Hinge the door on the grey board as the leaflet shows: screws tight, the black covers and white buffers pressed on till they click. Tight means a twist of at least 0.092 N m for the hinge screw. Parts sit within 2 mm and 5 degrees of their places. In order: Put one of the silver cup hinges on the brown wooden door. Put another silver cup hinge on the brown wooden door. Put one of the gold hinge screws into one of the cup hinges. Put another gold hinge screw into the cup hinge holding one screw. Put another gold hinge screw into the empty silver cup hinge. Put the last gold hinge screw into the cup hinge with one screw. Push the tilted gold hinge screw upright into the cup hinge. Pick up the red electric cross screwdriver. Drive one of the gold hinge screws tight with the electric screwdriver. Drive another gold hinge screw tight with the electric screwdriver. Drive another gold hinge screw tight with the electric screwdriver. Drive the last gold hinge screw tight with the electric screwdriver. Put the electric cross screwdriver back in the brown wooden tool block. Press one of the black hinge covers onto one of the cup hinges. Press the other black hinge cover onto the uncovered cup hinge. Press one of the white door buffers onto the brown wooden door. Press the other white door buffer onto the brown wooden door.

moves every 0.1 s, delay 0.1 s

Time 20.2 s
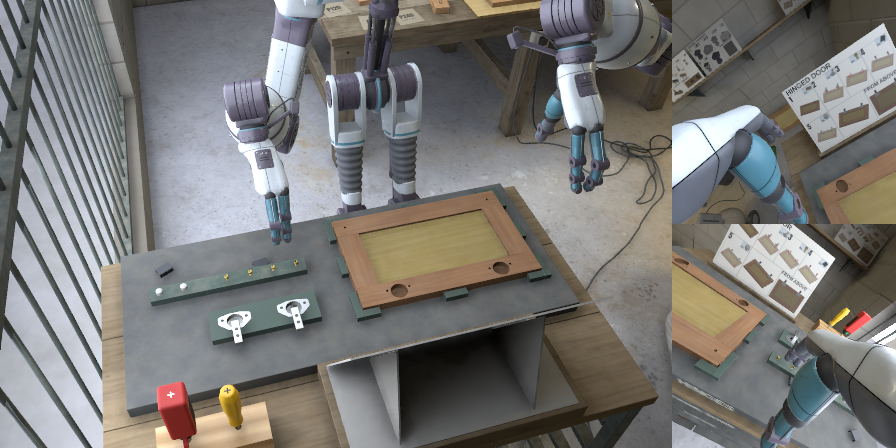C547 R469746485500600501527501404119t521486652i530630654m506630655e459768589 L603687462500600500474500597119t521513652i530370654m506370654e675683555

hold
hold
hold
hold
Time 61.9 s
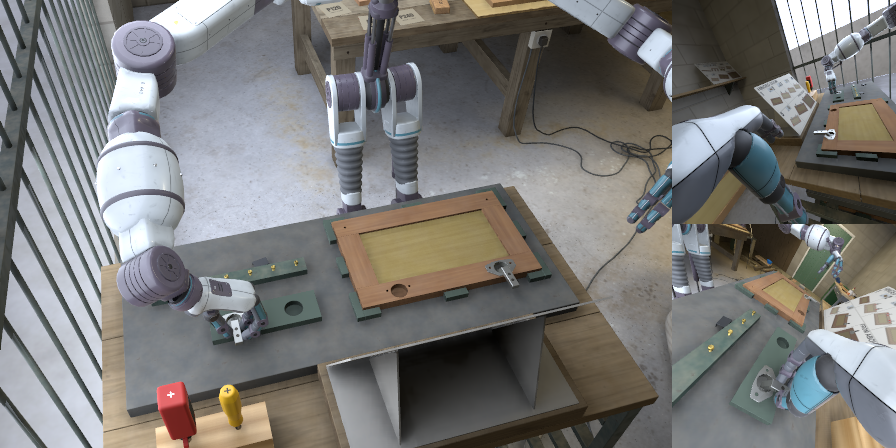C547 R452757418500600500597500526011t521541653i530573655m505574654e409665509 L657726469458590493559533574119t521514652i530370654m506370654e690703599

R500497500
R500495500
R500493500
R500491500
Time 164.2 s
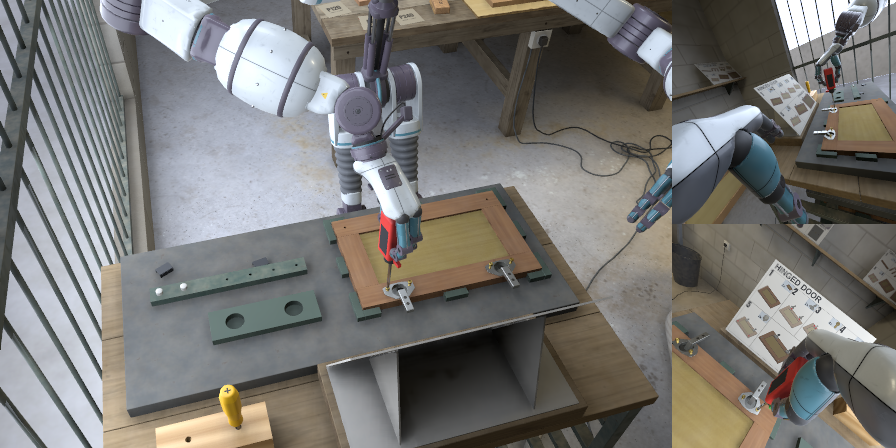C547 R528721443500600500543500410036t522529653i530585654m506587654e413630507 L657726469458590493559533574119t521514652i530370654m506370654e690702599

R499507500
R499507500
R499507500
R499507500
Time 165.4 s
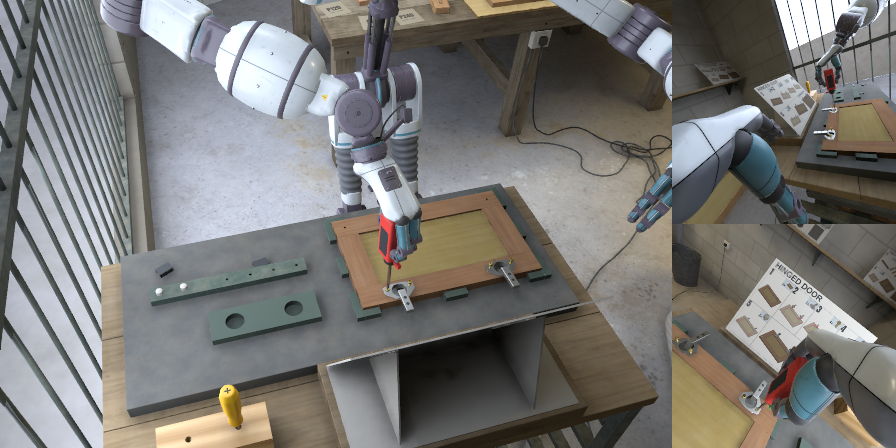C547 R528722443500600500543500410036t522529653i530585654m506587654e413631507 L657726469458590493559533573119t521514652i530370654m506370654e690702599

hold
Rt506527493i499484496
R498506500
Rt508527493
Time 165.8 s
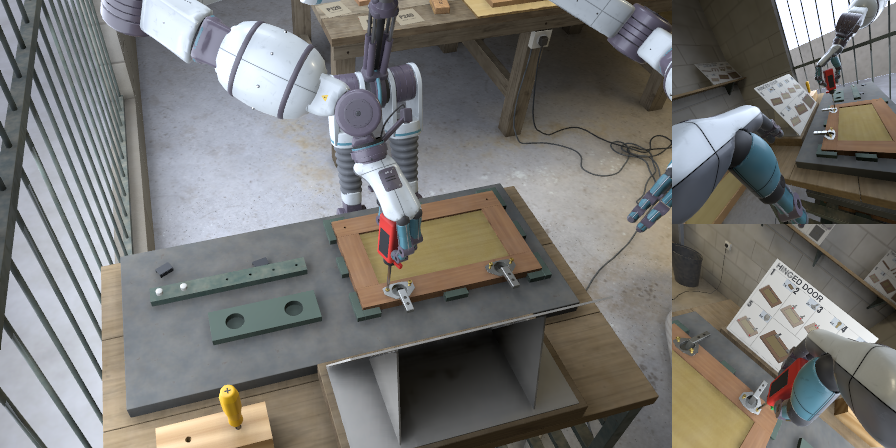C547 R528722443500600500544500410036t516529653i530584654m507589654e413631507 L657726469458590493559533574119t521514652i530370654m506370654e690702599

hold
Rt512527493i499486496
hold
Rt514528493m499487496
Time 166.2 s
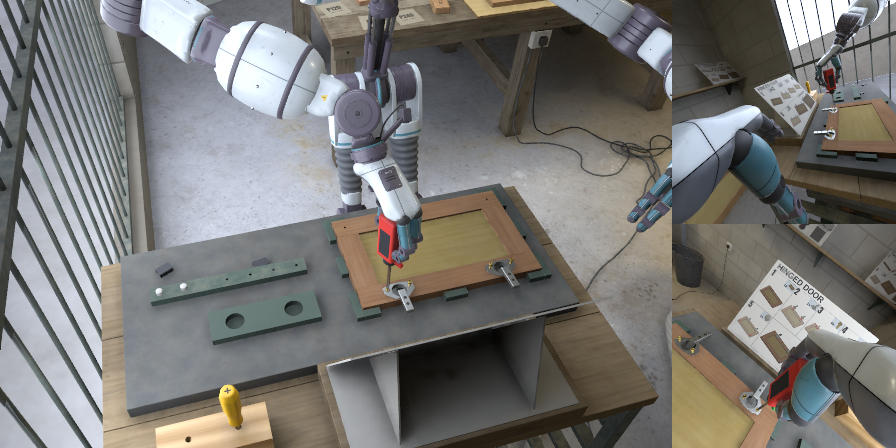C547 R528722443501600500545499411037t514529652i530583654m507589655e413631507 L657726469458590493559533573119t521514652i530370654m506370654e690702599

hold
R498506499501502501500t517528493
R498504499500495501500e499498501
R498503500500488500500e496497504
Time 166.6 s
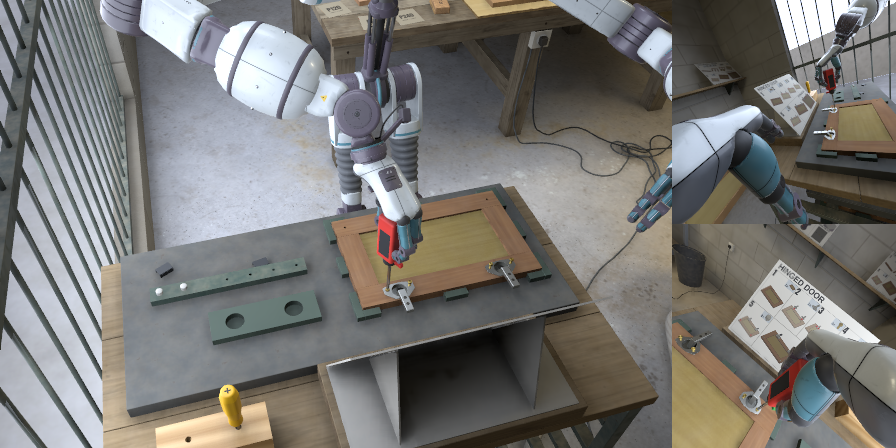C547 R528722443500600499549500413037t516529653i530583654m507589654e413631507 L657726469458590493559533573119t521514652i530370654m506370654e690702599

R498501500501485500500t516528493i498486496
R498500500501484500500
R499499500500487500500
R500498501500491500500e496505502
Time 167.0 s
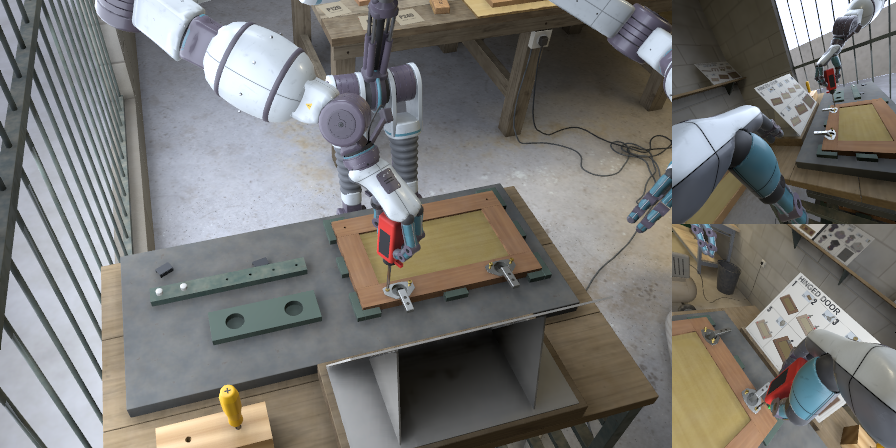C547 R527722443500600500568500427036t525529653i529585654m506586654e411630509 L657726468458590493559533574119t521514652i530370654m506370654e690702599

R500498501500492500500
R500498500500492500500t504528492i500483495m500492497e497507501
R500497500500493500500
R500496500500494499500t500527492i500482495
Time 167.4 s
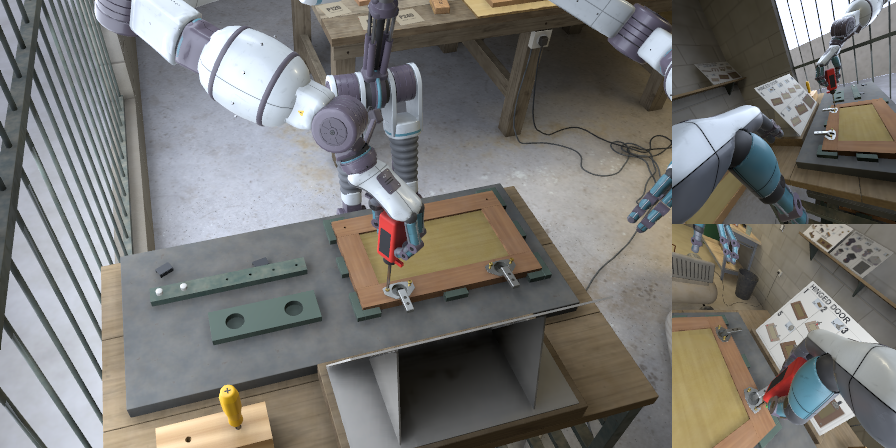C547 R527721443500600500577500436035t528529653i529586654m506585654e410632510 L657726468458590493559533573119t521514652i530370654m506370654e690702599

hold
hold
Rt499527492
hold
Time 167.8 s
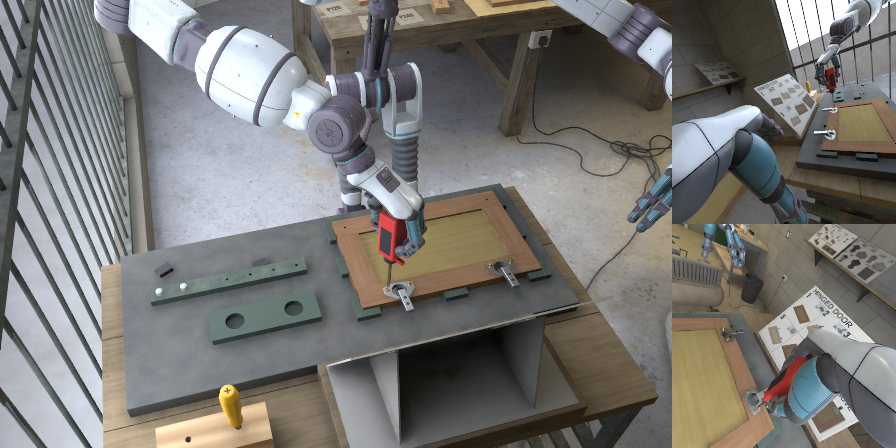C547 R527721443500600500579499438035t527530653i528586654m505585654e409633510 L657726468458590493559533573119t521514652i530370654m506370654e690702599

hold
R500500500500499500500t499526493
R500496501500500500500
R501491501500502501500
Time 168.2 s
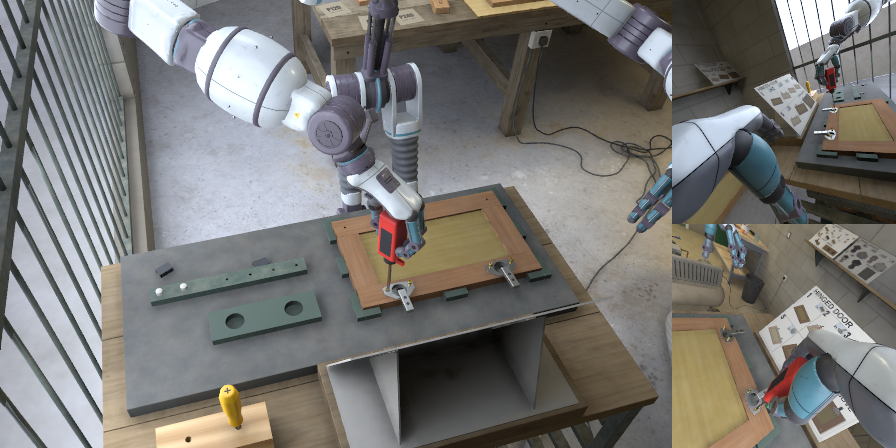C547 R527720443501600500579499438036t526530653i528586654m505585654e409633510 L657726468458590493559533574119t521514652i530370654m506370654e690702599

R504488502500505501500t498526492m501492497
R508490502500508500500
R511493503500512500500
R513497504500515500500e511493493
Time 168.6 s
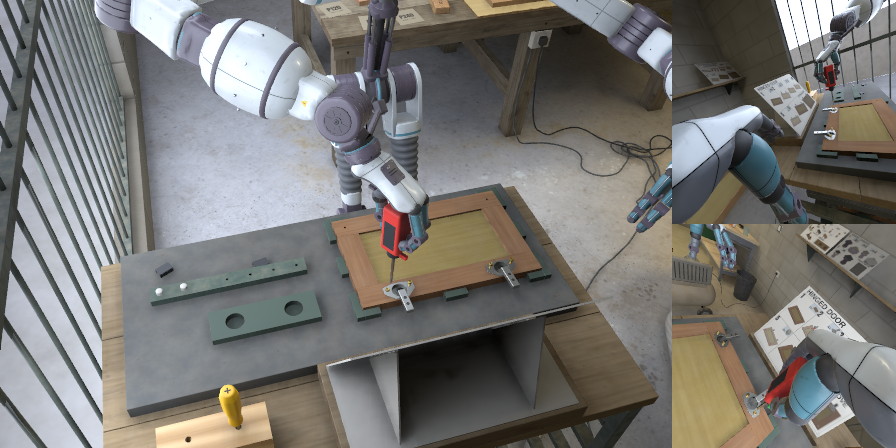C547 R530716444500600500571500429036t524529653i528586654m506586654e411630509 L657726468458590493559533574119t521514652i530370654m506370654e690702599

R514499504500516500500e514494491
R515499504500515500500e516496490
R513500504500514500500e515498490
R511499503499513500500t499526493i501482495e514498491
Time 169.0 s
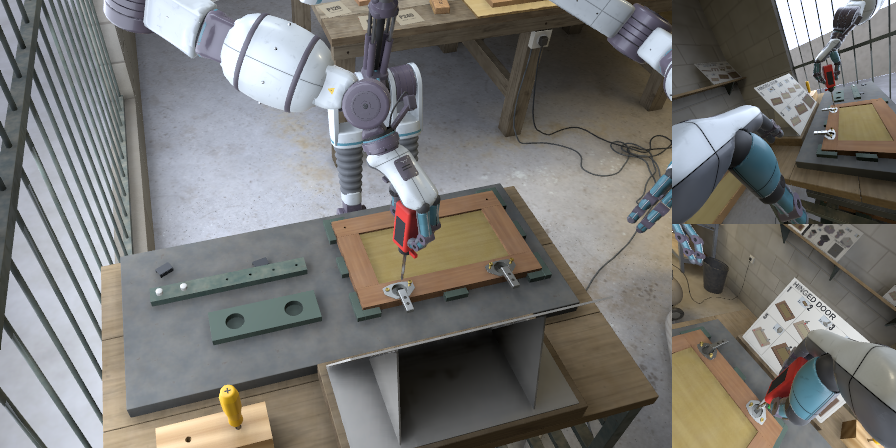C547 R536716446500600500553500415036t524530653i528586654m506586654e417628505 L657726468458590493559533573119t521514652i530370654m506370654e690702599

R508501503500510500500
R506499502500506500500
R503500501500503501500
hold
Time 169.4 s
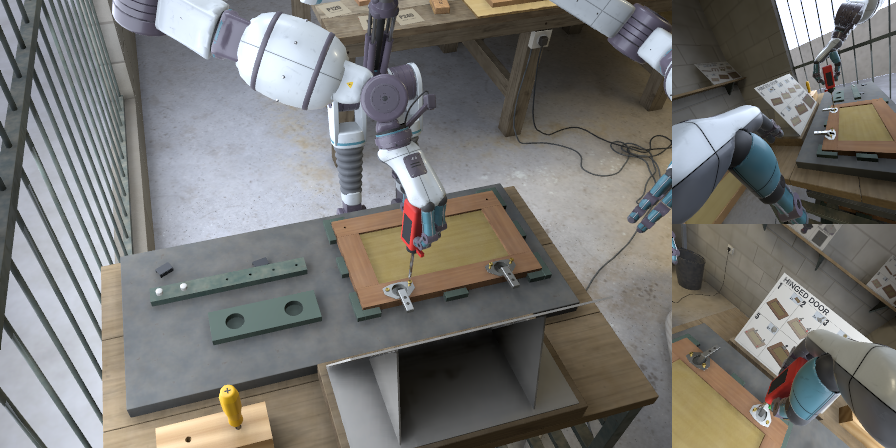C547 R539717446500600500543500410036t522529653i530585654m506587654e421628503 L657726468458590493559533574119t521514652i530370654m506370654e690702599

hold
hold
R500501500
R501503499
R501503499
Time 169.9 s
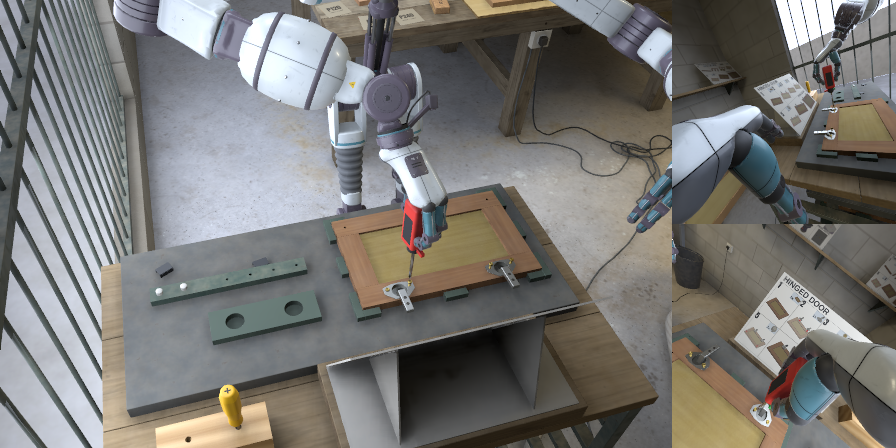C547 R539717446500600500543500410036t522529653i530585654m506587654e421629502 L657726468458590493559533574119t521514652i530370654m506370654e690702599

R500502500
R500502501
R500502501
R500502500
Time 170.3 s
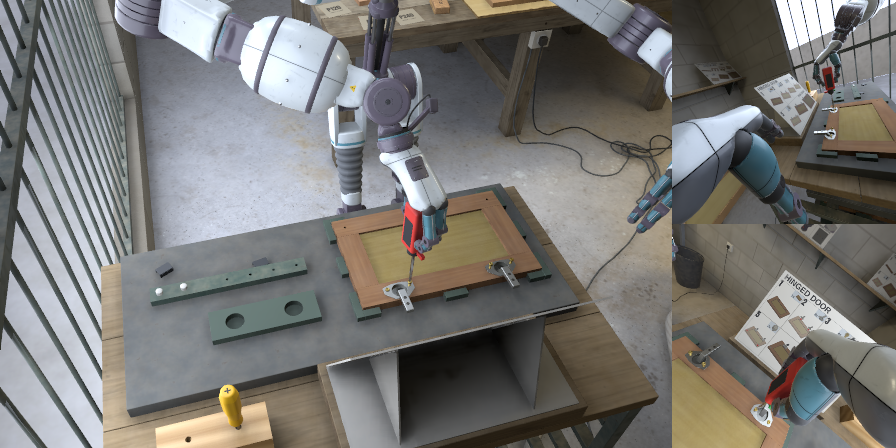C547 R539719446500600500543500410036t522529653i530585654m506587654e422629502 L657726468458590493559533574119t521514652i530370654m506370654e690702599

R500503500
R500504500500501500500
R500506500
R500506500500500500500
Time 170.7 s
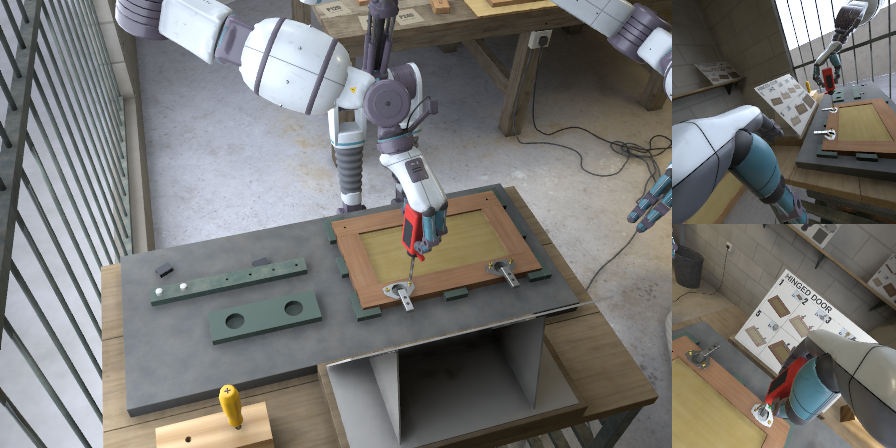C547 R540719446500600500542500409036t522529653i530585654m506587654e422630502 L657726469458590493559533573119t521514652i530370654m506370654e690702599

R499506500
hold
R499506500
R499507500
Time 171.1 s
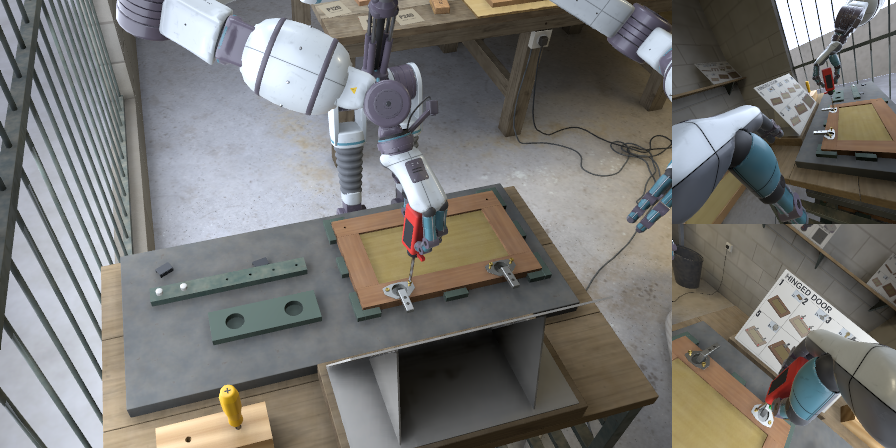C547 R540720446500600500543500410036t522529653i530585654m506587654e422630502 L657726469458590493559533574119t521514652i530370654m506370654e690702599

hold
hold
hold
R499507500
